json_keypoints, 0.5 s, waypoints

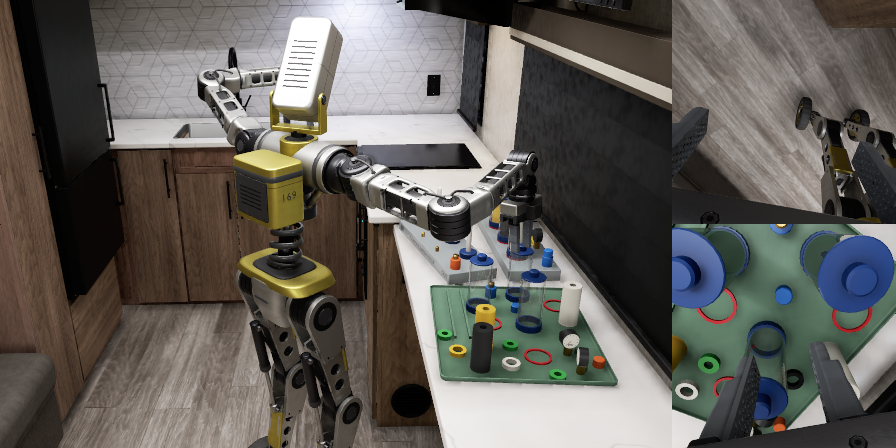R 308 -528 192, 0 -10 -100, 100 -2 0, 39. L 359 395 295, 0 0 -100, 0 -100 0, 110. Base. Camera -1020 -1314 862, 62 69 -38, 74 -67 -1
{"right": {"points": [308.5, -516.1, 311.6, 279.0, -527.0, 192.1, 338.0, -528.3, 192.2]}, "left": {"points": [358.9, 395.4, 415.3, 358.9, 330.4, 295.3, 358.9, 460.4, 295.3]}, "base": [0.0, 0.0, 0.000]}

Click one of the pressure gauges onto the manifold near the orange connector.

{"right": {"points": [266.0, -635.2, 298.7, 230.2, -639.6, 180.5, 282.8, -666.5, 180.3]}, "left": {"points": [358.8, 395.3, 415.4, 358.8, 330.4, 295.4, 358.8, 460.4, 295.5]}}
